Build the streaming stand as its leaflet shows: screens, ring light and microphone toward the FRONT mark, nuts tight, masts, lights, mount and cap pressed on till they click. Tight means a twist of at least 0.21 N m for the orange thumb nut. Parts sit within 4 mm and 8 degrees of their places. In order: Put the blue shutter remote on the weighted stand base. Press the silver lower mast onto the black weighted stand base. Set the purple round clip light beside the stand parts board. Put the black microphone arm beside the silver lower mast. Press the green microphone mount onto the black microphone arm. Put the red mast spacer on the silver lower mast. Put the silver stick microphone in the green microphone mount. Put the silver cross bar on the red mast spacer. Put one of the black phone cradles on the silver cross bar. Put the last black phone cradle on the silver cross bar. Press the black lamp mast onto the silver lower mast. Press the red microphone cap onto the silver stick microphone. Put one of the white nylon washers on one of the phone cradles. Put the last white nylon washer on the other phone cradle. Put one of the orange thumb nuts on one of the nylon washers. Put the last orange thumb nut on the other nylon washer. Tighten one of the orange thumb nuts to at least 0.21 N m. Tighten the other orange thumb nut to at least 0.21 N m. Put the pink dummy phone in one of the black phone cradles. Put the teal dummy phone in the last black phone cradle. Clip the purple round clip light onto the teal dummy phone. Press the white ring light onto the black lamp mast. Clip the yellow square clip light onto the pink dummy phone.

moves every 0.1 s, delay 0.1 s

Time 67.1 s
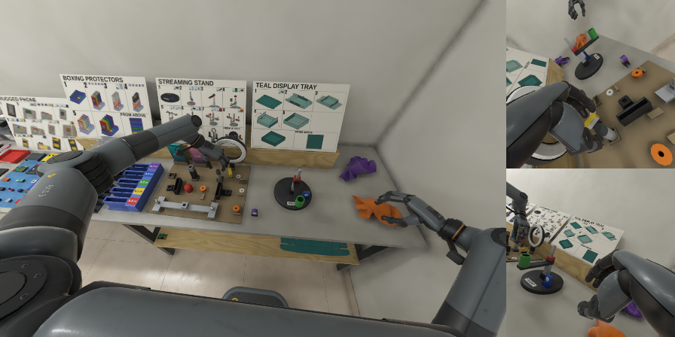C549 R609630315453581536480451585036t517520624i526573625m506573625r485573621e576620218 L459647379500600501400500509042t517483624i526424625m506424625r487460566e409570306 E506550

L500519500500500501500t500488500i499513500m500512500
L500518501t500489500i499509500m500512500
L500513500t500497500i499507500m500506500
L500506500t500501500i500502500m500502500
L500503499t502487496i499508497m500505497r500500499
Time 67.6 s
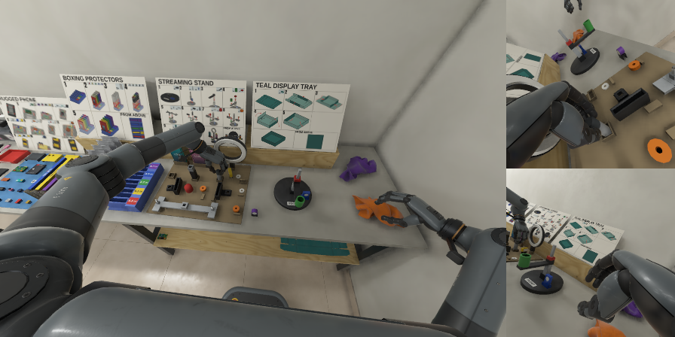C549 R609630315453581536480451585036t517520624i526573625m506573625r485573621e576620218 L458656380499600500400499509016t517470624i525437625m506438625r487460566e413574306 E506550

Lt503473489i499513494m500511494r500500497
L499501500t504467486i499516493m500513493
Li499516494r500500497
Lt505468485i499518493m500515492r500500497
Lt505469486
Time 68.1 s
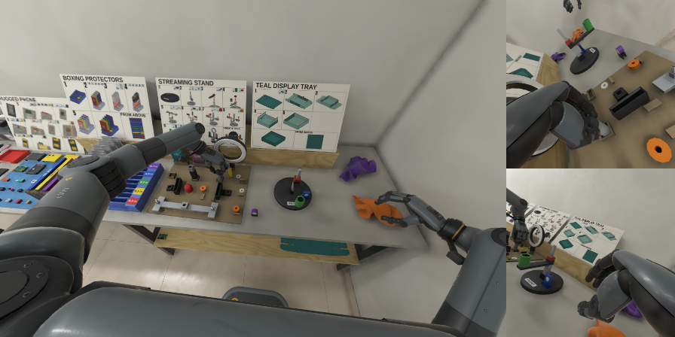C549 R609630315453581536480451585036t517520624i526573625m506573625r485573621e576620218 L458656380499600501400499509012t516468623i525439624m506439624r487460563e413575306 E506550

Lt505471487m500515493r500500497
Lt504472488i499517493m500514493r500500497
L500499500t504474489i499516494m500513494
L500493500t504475490i499515494m500512494r500499498
L500486500t504476491i499515495r500499498
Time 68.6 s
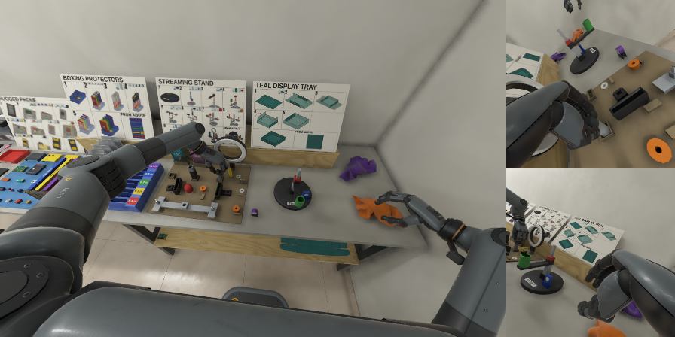C549 R609630315453581536480451585036t517520624i526573625m506573625r485573621e576620218 L458656380499600501400499509012t516468623i525439624m506439624r487460559e413575306 E506550

L502476499t504477491i499514495m500512495
L506469497m500511495r500499499e486482498
L519465490e485479498
L531466483t503478492r500499499
L542472478
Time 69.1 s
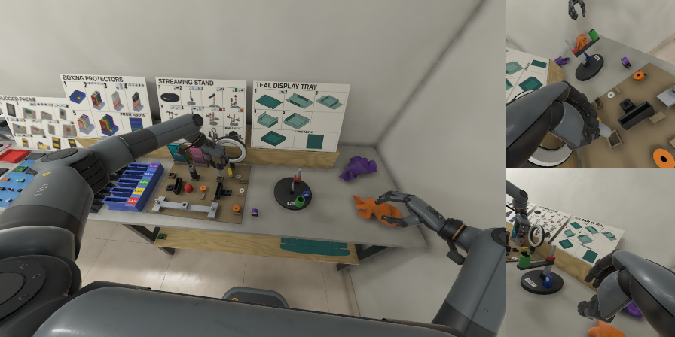C549 R609630315453581536480451585036t517520624i526573625m506573625r485573621e577620218 L463643378499600501400499509013t517468623i525438625m506439624r487458557e407567305 E506550

L548480474
L551484473501500499500e500492502
L551485473e504492505
L551486472t503477491e508493507
L551486472
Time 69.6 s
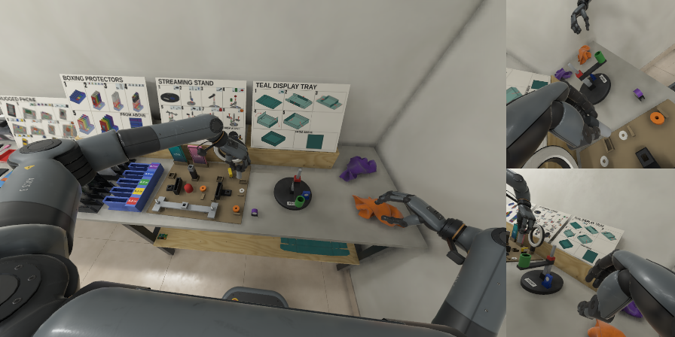C549 R609630315453581536480451585036t517520624i526573625m506573625r485573621e576620218 L488631364499600502400499508013t517468623i525438625m506439624r486457556e405562306 E506550

L551485472
L551486472501500500500t503476490i499515494m500512494
L550486473
L550485473e525496513
L549486473t504474489i499515494e528495513
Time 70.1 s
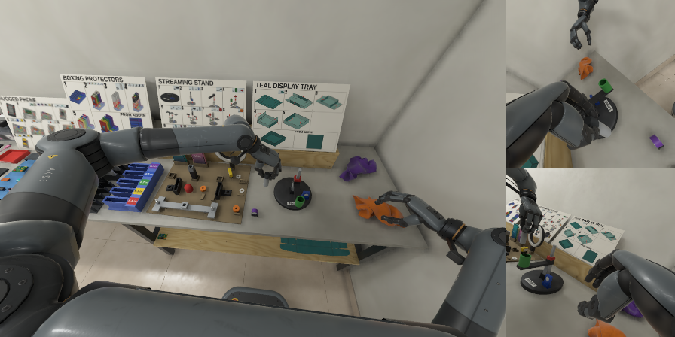C549 R609630315453581536480451585036t517520624i526573625m506573625r485573621e576620218 L517624348499600503400498508013t516468623i525439624m506439624r486457556e415560312 E506550

L546488475t504473489i499516494m500513494
L540491478501500499500t504472488
L534494482
L527500485
L519505489t505473489
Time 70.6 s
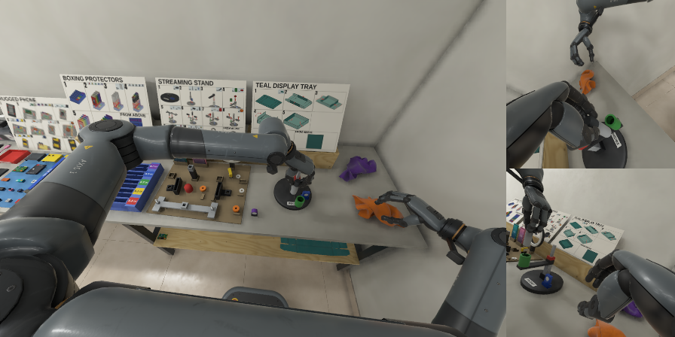C549 R609630315453581536480451585036t517520624i526573625m506573625r485573621e576620218 L540618335499600504400499508012t516468622i525439624m506439624r486457556e430559317 E506550

L510509494
L503509498
L500505500
Lt504474489i499515494m500512494
hold
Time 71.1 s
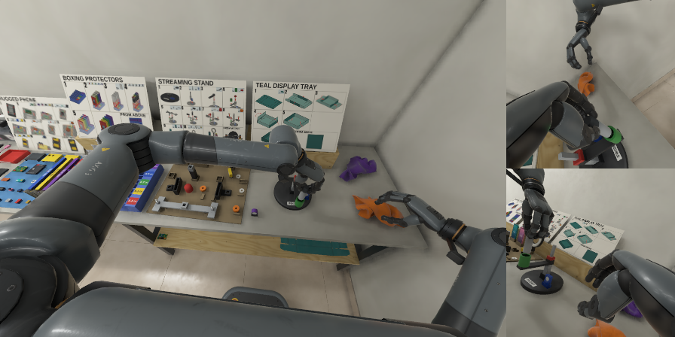C549 R609630315453581536480451585036t517520624i526573625m506573625r485573621e576620218 L546622332499600504400499508012t516468623i525439624m506439624r486457556e435562318 E506550

L500500499
hold
L499502500500500499500
L498504500500500497500
L499504500
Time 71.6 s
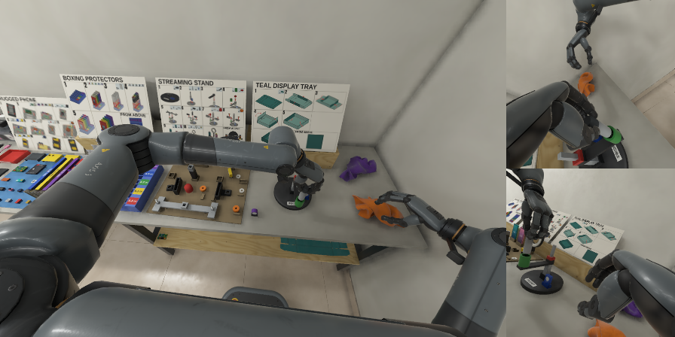C549 R609630315453581536480451585036t517520624i526573625m506573625r485573621e576620218 L546622332501600504400500508012t516468622i525439624m506439624r486457556e434562317 E506550

L500504500
L500505500
L500505500
L500507500
L500509500
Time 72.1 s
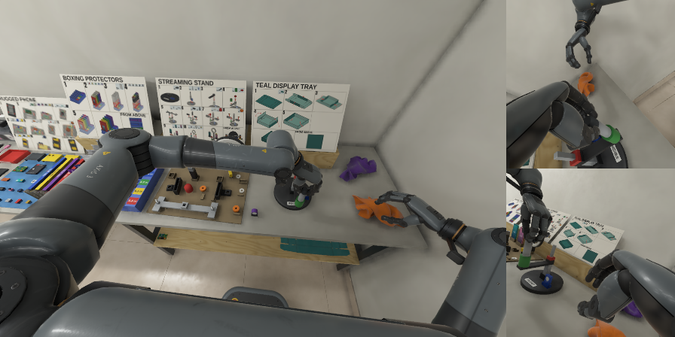C549 R609630315453581536480451585036t517520624i526573625m506573625r485573621e576620218 L546625332502600504400502508012t516468622i525439624m506439624r486457556e434564317 E506550

L499510500
L499509500
L500507500
L500505500e502499501
hold
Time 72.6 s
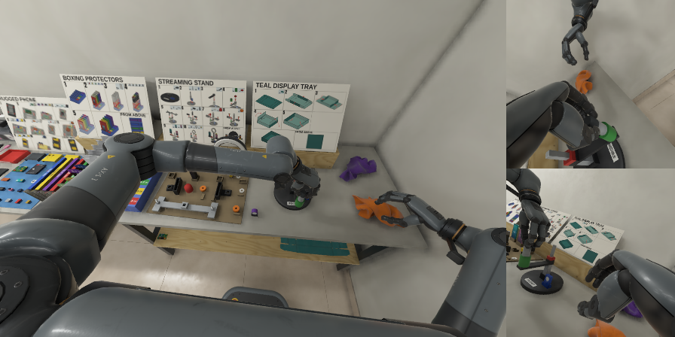C549 R609630315453581536480451585036t517520624i526573625m506573625r485573621e576620218 L546630332502600504400502508012t516468622i525439624m506439624r486457556e434567316 E506550

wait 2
L500500500t502486496i499508498m500506498
Lt501500500i500501500m500501500
L500499500t500501500i500499500m500499500
Lt500501500i500499500m500498500
L500498500t500501500i500498500m500498500
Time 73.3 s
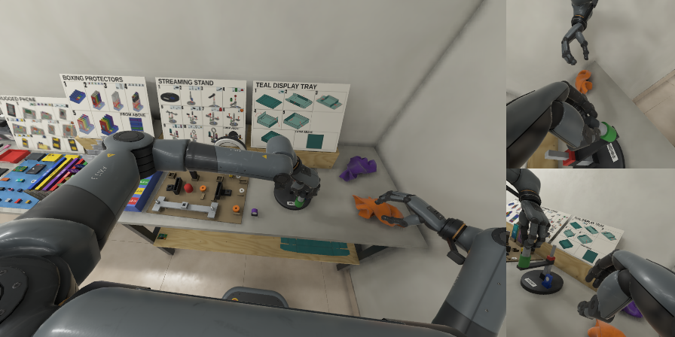C549 R609630315453581536480451585036t517520624i526573625m506573625r485573621e576620218 L546630332502600504400502508016t517470623i525437625m506438624r486457556e434566317 E506550

L500497500t500502500i500497500m500497500
L500492500t500509500i501491500m500491500r500501504
L498486500t500514500i501487500m500486500r500501505
L492479500500498500500t500511500i501489500r500501505
L483475501500494500500r500501506
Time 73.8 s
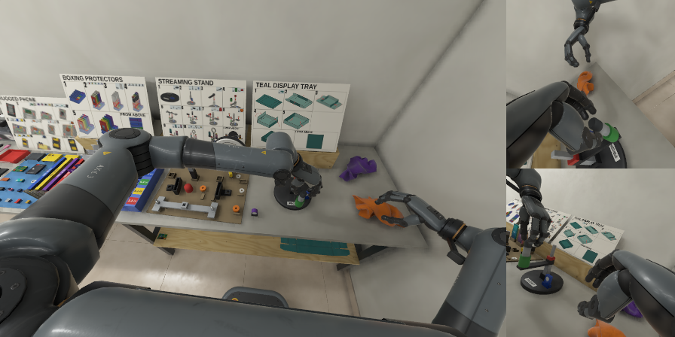C549 R609630315453581536480451585036t517520624i526573625m506573625r485573621e576620218 L545625332502600504400502508038t517481623i526426625m506426624r487458560e433564317 E506550

L466484502500487501500r500501505
L450498503499482501500r500501504
L442509503499480500500t500501501
L441514503499479500500r500500501
L441516503499478500500
